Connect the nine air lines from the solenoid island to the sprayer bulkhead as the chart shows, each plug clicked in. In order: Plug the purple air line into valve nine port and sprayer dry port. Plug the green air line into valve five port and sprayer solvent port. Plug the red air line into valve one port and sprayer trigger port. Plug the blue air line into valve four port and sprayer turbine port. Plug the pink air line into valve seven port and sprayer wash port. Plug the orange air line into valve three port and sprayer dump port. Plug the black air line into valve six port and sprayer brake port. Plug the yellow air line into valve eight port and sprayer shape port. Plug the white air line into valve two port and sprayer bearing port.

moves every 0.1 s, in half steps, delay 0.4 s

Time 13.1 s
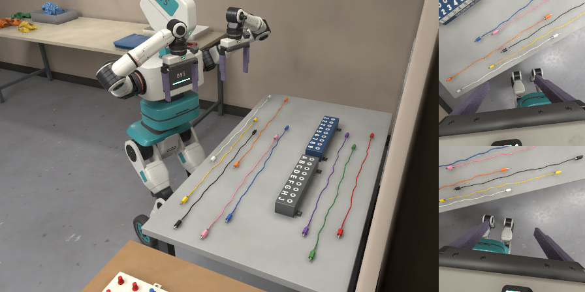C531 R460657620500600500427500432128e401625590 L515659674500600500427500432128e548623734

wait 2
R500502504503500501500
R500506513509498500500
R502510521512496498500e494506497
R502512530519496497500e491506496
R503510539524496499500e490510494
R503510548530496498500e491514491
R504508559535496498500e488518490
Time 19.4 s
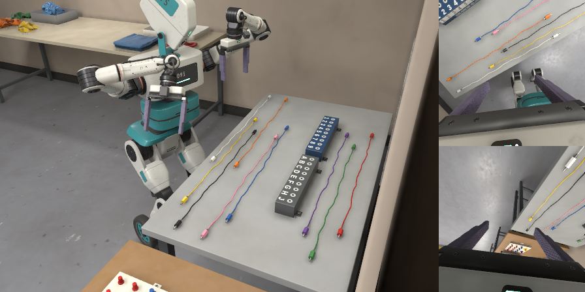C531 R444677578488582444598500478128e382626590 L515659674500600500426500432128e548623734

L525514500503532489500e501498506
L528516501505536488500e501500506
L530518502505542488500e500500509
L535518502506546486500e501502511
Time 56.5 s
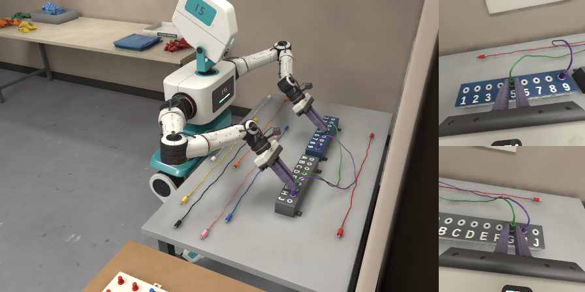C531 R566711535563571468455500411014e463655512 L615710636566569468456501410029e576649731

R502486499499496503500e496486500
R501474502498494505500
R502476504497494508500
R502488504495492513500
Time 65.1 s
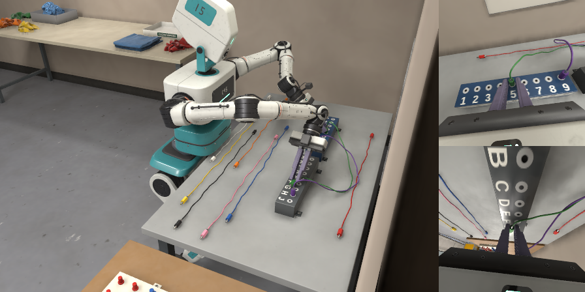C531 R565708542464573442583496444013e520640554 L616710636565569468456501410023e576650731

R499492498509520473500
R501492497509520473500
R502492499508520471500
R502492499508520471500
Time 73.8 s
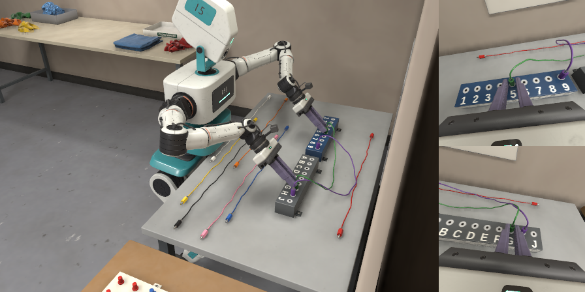C531 R566708535566566465455498411013e464647513 L616710636565569468456501410023e576649731

R501524497
hold
R499518498
R499512498
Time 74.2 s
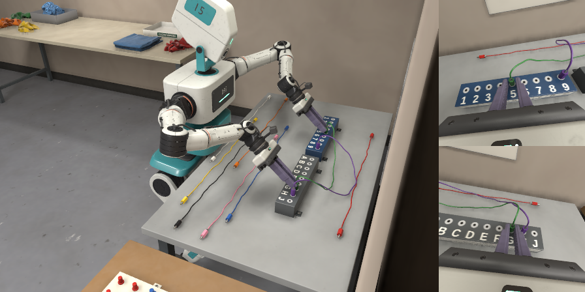C531 R566710535567565465455497410013e464649512 L615709636566569468456501410023e576649731

R500504500e504488503
R500498500
R500496500
hold
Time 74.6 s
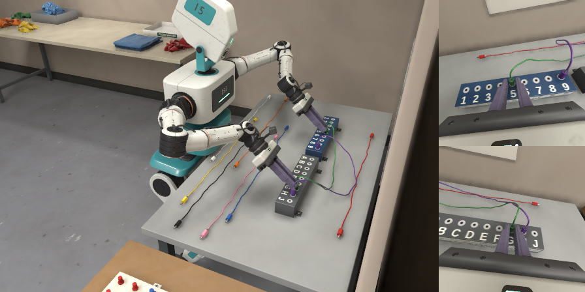C531 R566710535567565465456498410013e464649512 L616710636565569468456501410023e576649731

hold
hold
hold
R500494500
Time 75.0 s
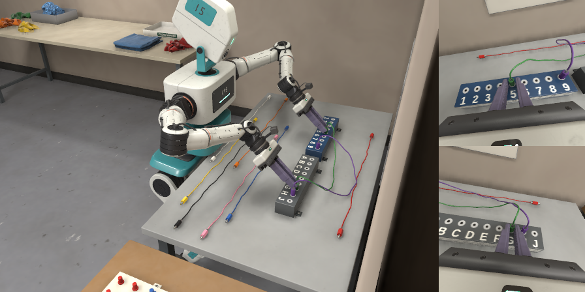C531 R566710535566567465455498411013e464647513 L616710636565569468456501410023e576650731

R500492500
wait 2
R500492500499500498514
R498492501499500498510
hold
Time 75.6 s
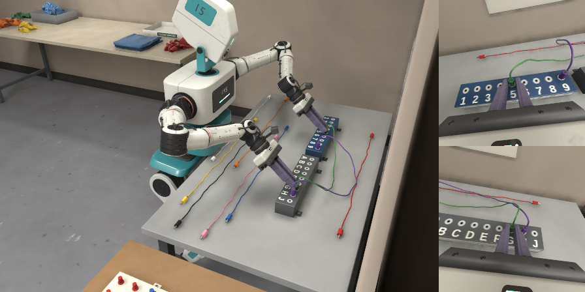C531 R566710535565567466455498411013e464647513 L616710636565569468456501410023e576649731

R498496501
hold
R489496505 L491490504
R471476514498500501500 L475472512
R467458514494494505500 L470456517506506499500
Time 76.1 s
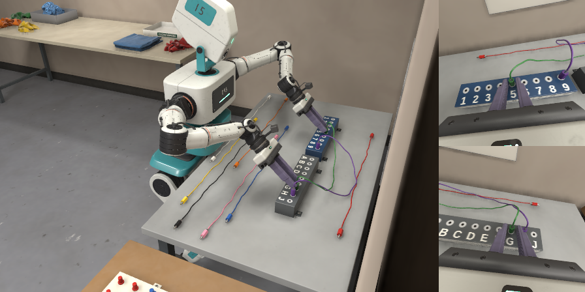C531 R566708535566566465455498411023e464647513 L616710636565569468456501410023e576649731

R475450508489486514503 L478450518518514500503
R486452503487482520500 L489450514525520501500
R492456497485478523504 L499454512528522502504
R496460493483476524500 L506460508528524502500
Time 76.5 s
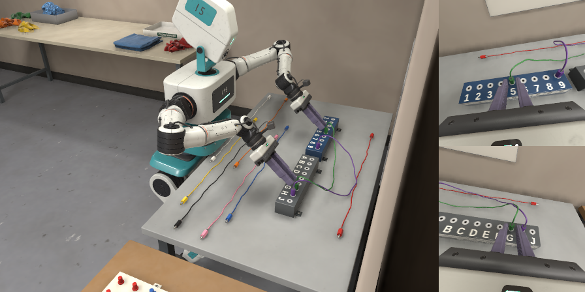C531 R560702537565567465459493409023e460645513 L611703639565570469453504412023e574647734

R502464490485478523504 L510464506527524500500
R507470488485478523500e512470510 L513470505527524500500e496472488
R512478483485476523500e517472512 L519478506528524502500
R513484480485476523500 L525482506529524499500
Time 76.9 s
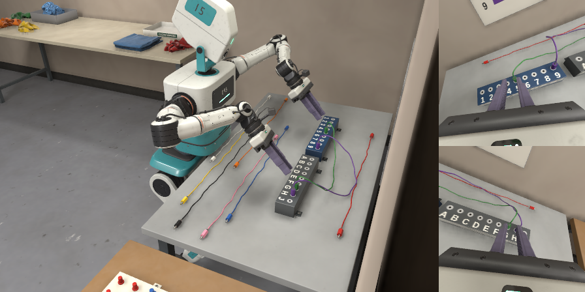C531 R559693536560573467475479406027e458639514 L611694641559576472440519422027e572641735

R515488477482478522500 L529488504529524499504
R517492476482478522500 L531492505527522500500
R519496475485476523504 L533494504527522500506
R521496474485476523500 L535496503527524500500
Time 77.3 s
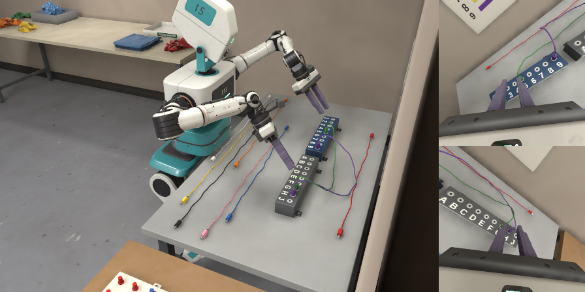C531 R561687532550580468500463407028e461634516 L615688642554582479425535444027e572636732

R521498474484478521506 L538498504529524499500
R522500472482478522500 L538502504529524499500
R523502471482476522500 L537502502527524500503
R523502471484476521500 L539502503527522500500
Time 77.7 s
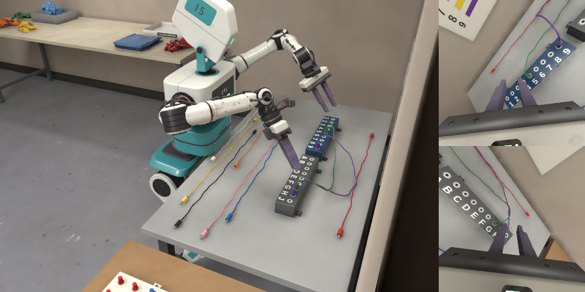C531 R566686527542585466524454414034e468631519 L623686643550586488417544466033e574634726

R523504469484478521503e536488518 L542502504527522500500
R524504468484478521500 L544504503529524499500
R529504468484476521500 L544506503529524499504
R528508466482476522500 L546506502527524500500e506494462
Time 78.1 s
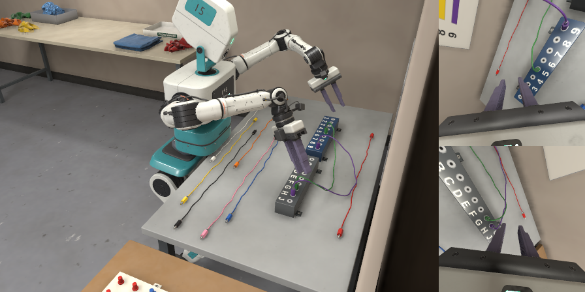C531 R571686520533587462547450427037e476629521 L632687644548588497413548492036e576632718

R526508467482476522504 L546506502526524498500
R527506469484478521500 L546506502526524498500
R526508467484478521500 L544508503527524500503
R528510466482476522500 L544510503529524499500
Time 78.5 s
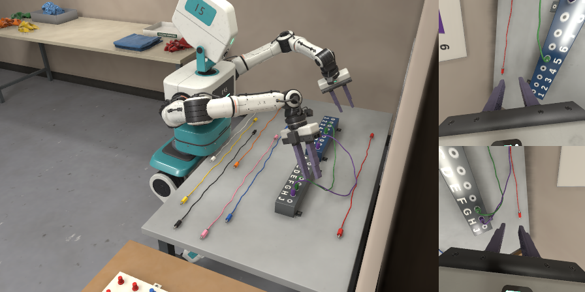C531 R576688514526587457565452441037e486628526 L640688644548588506413546516040e578632709

R527510469482476522504 L543510501529524499500
R527512469484476521500 L545512500526524498500
R526514467484476521500 L543514501526524498503
R527518469484478521500 L543516501527524500500
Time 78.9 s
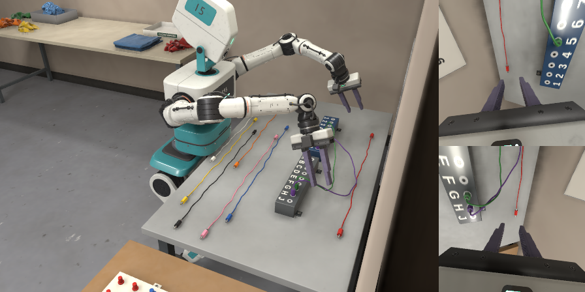C531 R583690505518584450584460463045e495630530 L652690645550585517419539544043e580633700

R527520469484478521500 L543520501527524500500
R525526470482476522500 L543526501528524497500
R524532472482476522500 L541532502528524497500
R523546473484476521500 L536546500527522500500
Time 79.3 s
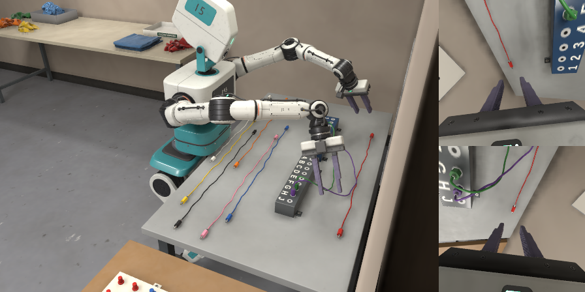C531 R589693498513581442595473483045e504634536 L661694645553581525429527565046e581636690

R520566477485478519500 L530566501525522501500e503536470
R514570482486482516500 L522570500521520498500e504534480
R510560488489486514500 L516558501517516498500e505534484
R505542493493490508500 L512542501511510499500e501524488
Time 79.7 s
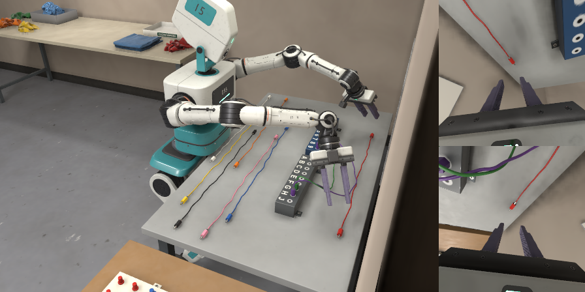C531 R593700493511576436599487501045e512642540 L669701646557576531440513579046e582643682

R503526496495494504500 L507526501506506499500
R501512497499496503500 L502512499
R502506499 L500506500
R500504500 L500504500500500500500
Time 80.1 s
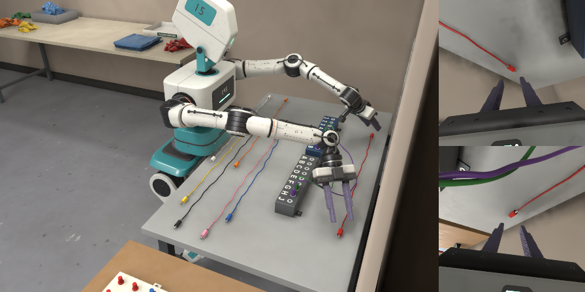C531 R596714490510571430599499513045e516650542 L673715646562571534451501587046e582650678

hold
hold
hold
hold
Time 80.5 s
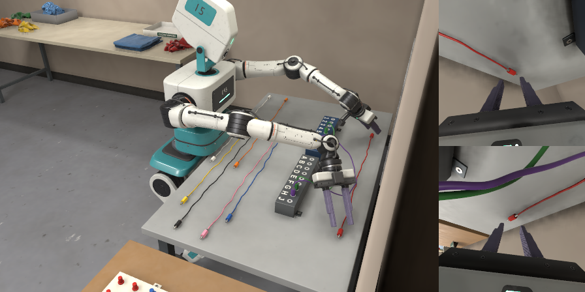C531 R596716489510571430599500515045e516651542 L673716646562571534452500588046e582651677

R502500499498500501500
R502502499
R500504500500500500500
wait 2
R500502500500500500492 L501502502500500500492
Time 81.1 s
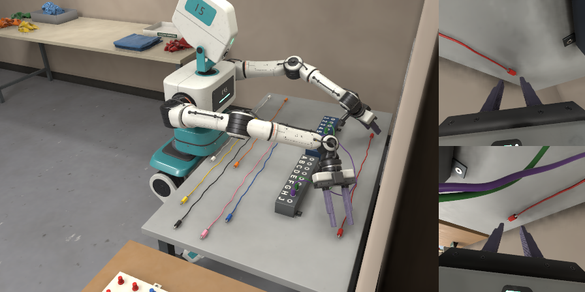C531 R596716489510571430599500515045e516651543 L673716646562571534452501588046e582651677

R502512499 L503512501
R503524496 L503524501
R503526496 L500526500
R499522498 L500522500
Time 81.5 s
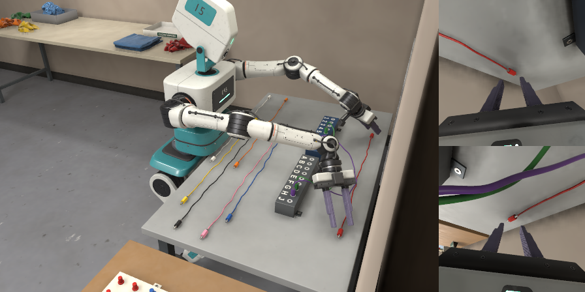C531 R596716489510571430599500515045e516652543 L673716646562571534452501588046e582651677

R500518500 L500518500
R500518500 L500518500
hold
R500502500 L500502500
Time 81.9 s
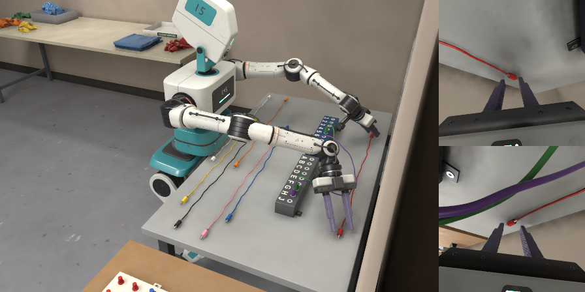C531 R596722489510571430599500515045e517655543 L674722646562571534452501588038e583654677

hold
R500504500500500500486 L500500500500500500485
hold
hold
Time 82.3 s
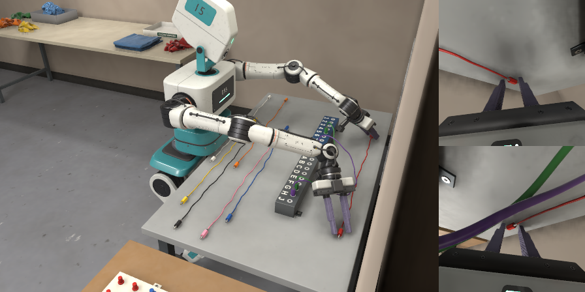C531 R596723489510571430599500515037e517656543 L674724646562571534452501588038e583656676

hold
hold
hold
R500504500500500500493 L500502500500500500493
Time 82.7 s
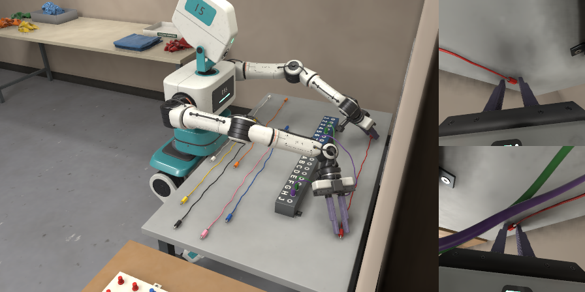C531 R597723489510570430599500515023e518656543 L674724646562571534452501588029e583656676

hold
hold
hold
hold
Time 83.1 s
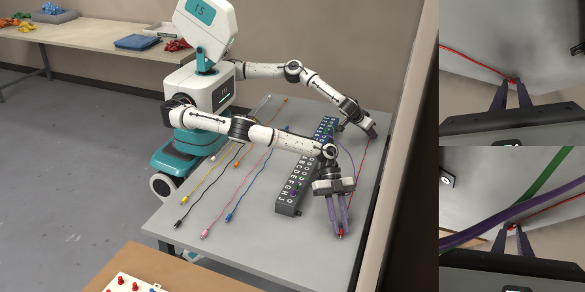C531 R597723489511570430599500515023e517656543 L674723646562571534452501588017e583656676

hold
R499504498501500502492 L500502500503500501491
R500504500501500502492 L500502500503500501491
R500504500500500500493 L501504497500500500491
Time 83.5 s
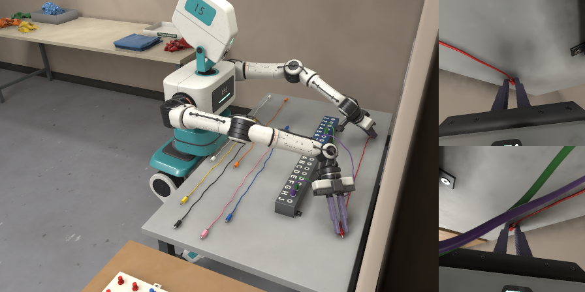C531 R597723489511570430599500515017e518656544 L674723646562571533452501588017e583656676

R501504502500500500493 L501504497500500500487
R502500504500500500494 L499500498
R502494504 L498494496
R502488504 L498488496
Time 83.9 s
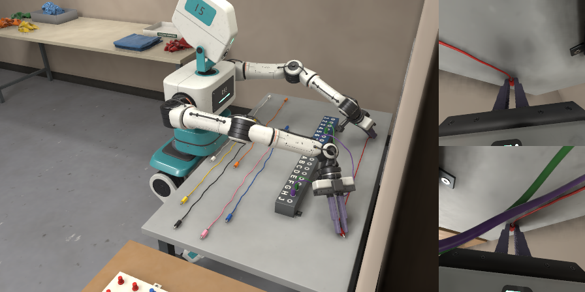C531 R597723489511570430599500515013e518656544 L673723645562571534452500588013e582656676

R502482504 L497482495
R502486504 L498484496
R501494502
hold
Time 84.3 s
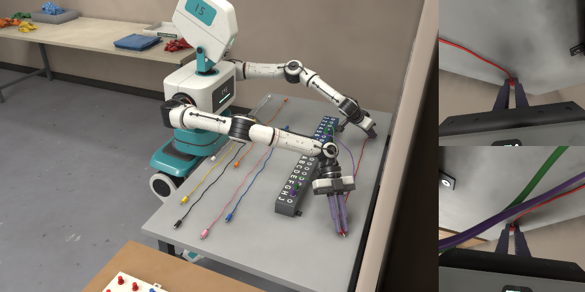C531 R597722490511570430599500515013e518655544 L673722645562571534452500588013e582655676

hold
hold
hold
R500476509505504496500 L492478493494494501500
R503454519509510491500 L487454486487490500500
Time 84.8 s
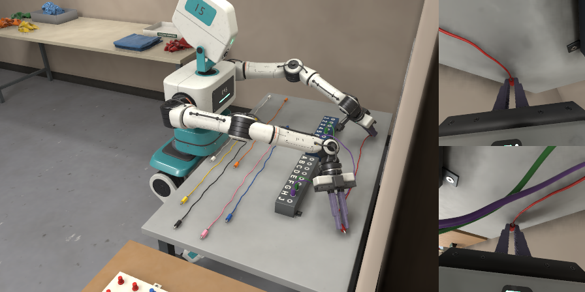C531 R597720491511570430599500515013e518655544 L673720644562571534452500588013e582654676

R503446528511516486500 L483446488482484500500
R504454536514520482500 L483454493478480500500
R507464537514522480500 L486462494473478500500
R506472539516524479500 L487470495470478499500
R509476540516524479500 L488476499473476500500
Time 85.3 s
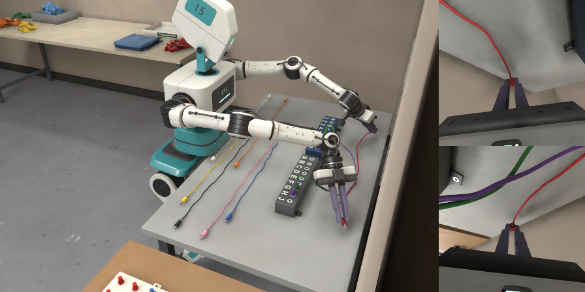C531 R598711495511574433599490505013e517650544 L670711642559574532444509582013e582650677

R509478540516524479500 L488478499473476500500
R509478536516524479500 L489478501473476500500
R507480537516524479500 L489480501471478501500
R508482539516524479500 L491480500471478501500
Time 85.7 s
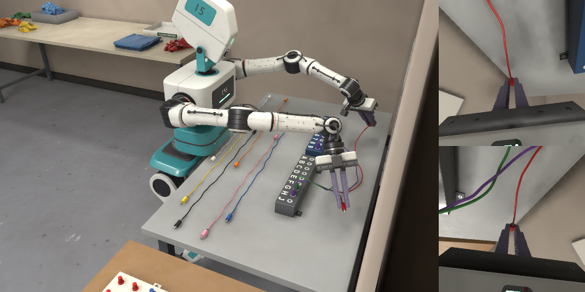C531 R600705504512580441596475485013e517646545 L667704641554580525430526567013e582645681

R510482538516524479500e494484501 L493480499472476498500
R510482538516524479500e494482501 L490482498472476498500
R510484538516522479500e492484497 L491482500471478501500
R510482538516522479500 L491482500471478501500
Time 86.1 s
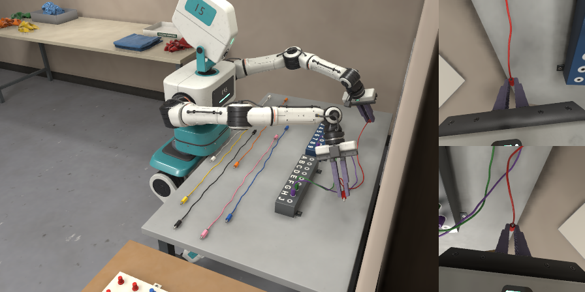C531 R601701512515584448587463467013e516643545 L665700641551584518421538549013e583643687

R510482539516524479500 L491482500473478500500
R510484538516524479500 L489484501473476500500
R508484539516524479500 L490484503471476501500e496490538
R506482539518524478500 L490482503470478499500
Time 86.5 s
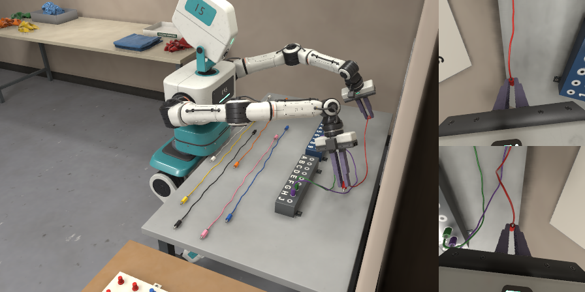C531 R604696521522587456570455445013e514640545 L663696641549587507414547522013e583641694

R503484538518524478500 L488482504472478498500
R503486538516522479500 L487486504473478500500
R503486538516522479500 L484484503471478501500
R501484542516524479500 L483484506471476501500
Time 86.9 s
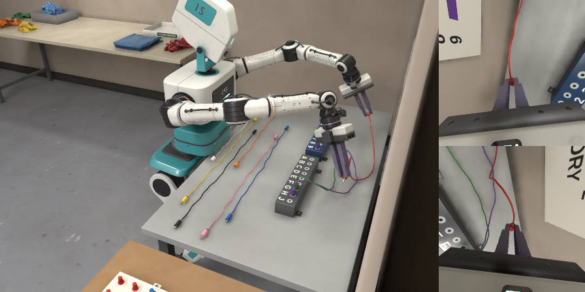C531 R605692530529588462549452427013e512637543 L660692642550587496413550495013e582639703

R497484539516524479500 L482484509471476501500
R495488540516524479500 L480486510473478500500
R492488542516524479500 L477488511473478500500
R488488544516524479500e481486489 L473488513471478501500
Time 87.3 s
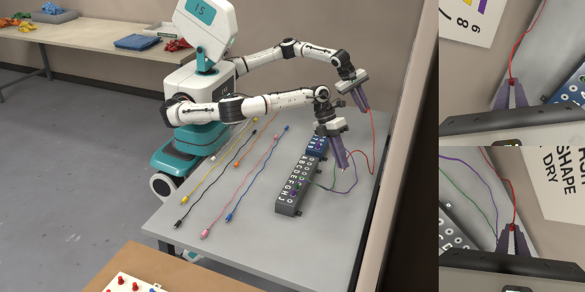C531 R606689539538587467527456415013e509635540 L657688643552585487417546469013e581640712

R484490546516524479500e479484490 L470488517471478501500e480504554
R479492548516524479500 L465492519473476500500
R473492549518524478500 L460494522473476500500
R465496551518524478500 L452496530471478501500
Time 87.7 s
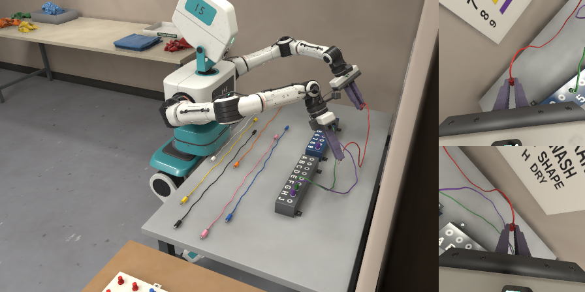C531 R603686549547583469503464407013e505633537 L651685646555581478425537446013e578641723

R458500554517524480500 L446498535471478501500
R453502554517524480500 L443502537471476501500
R450506552516524479500e487488497 L442506540473476500500
R445514547516524479500 L444514545473478500500
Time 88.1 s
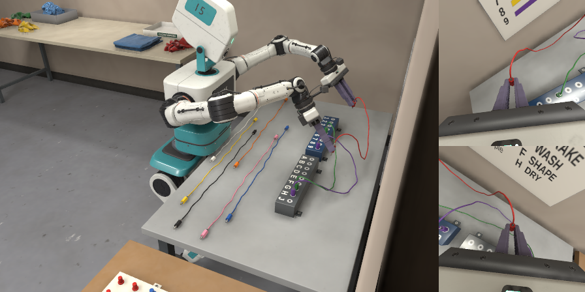C531 R596685560555578471480478404013e500631534 L641684652560575471436523426013e572644737

R446524535515522481500 L456524551473478500500
R463548502512516488500 L485550547483486502500
R482568473506508495500 L513570540492494502500
R497568472504504498500e496532482 L520568523
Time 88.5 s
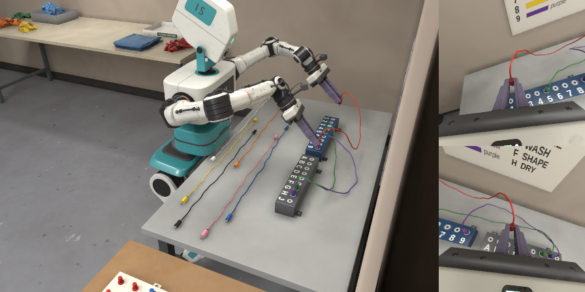C531 R586687570562572469463492407013e498629533 L630685660566568468449508414013e562652752

R504554485e506524495 L515554508
R504536494e508516498 L509534500
R503520496 L504520498
R502510499 L502510499
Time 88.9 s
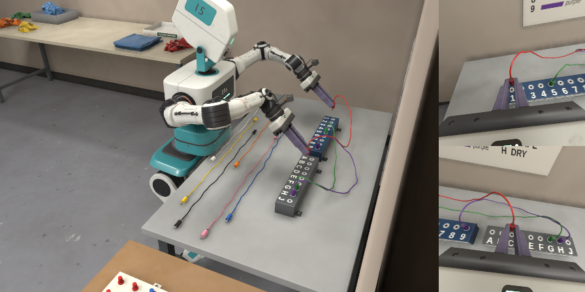C531 R581699568564570468456500410013e496636529 L630698668568566466455500410013e553659759

R502506499 L502504499
hold
R500500500
hold
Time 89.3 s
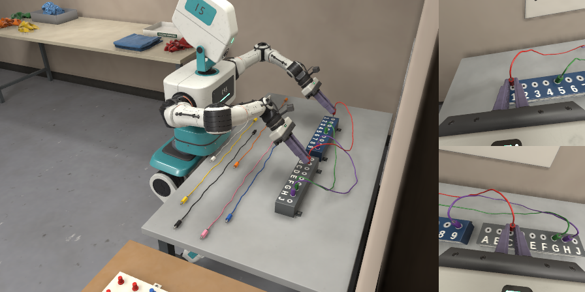C531 R582705567564570468455500411013e498638528 L632704668568566467456500410013e554659759

hold
R498502501498500501500 L500506500
R496508502 L500510500
R496510502497500499500 L500510500
R500508500 L500510500
R500508500 L498508501
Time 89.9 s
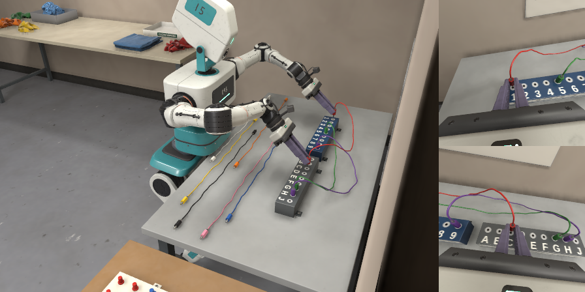C531 R582705567564570468455500411013e498638529 L632704668568566467456500410013e554659759

R500510500 L500508500
R500510500 L500508500
R500508500 L500508500499500498500
R500508500 L500508500
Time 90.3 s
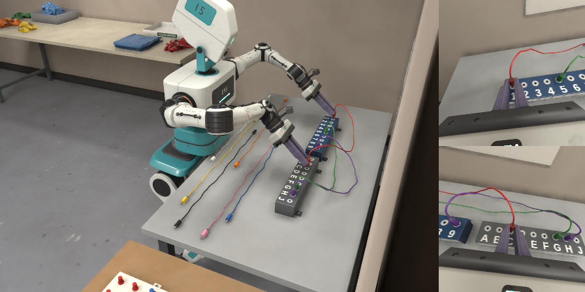C531 R582707567564570467455499411013e499639529 L632706668568566466456500410013e554660759

R500508500 L500510500
R500508500
hold
hold
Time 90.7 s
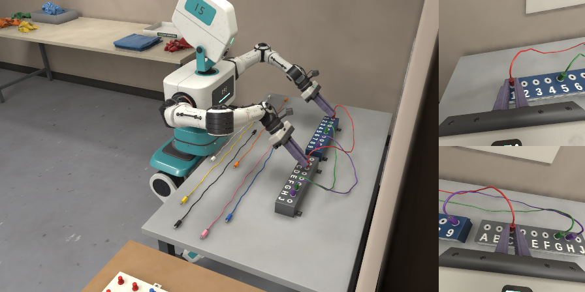C531 R582709567564569467455499411013e499641529 L632708668568565466456500410013e554660759

R500504500501500502500
hold
hold
R500506500 L501508497
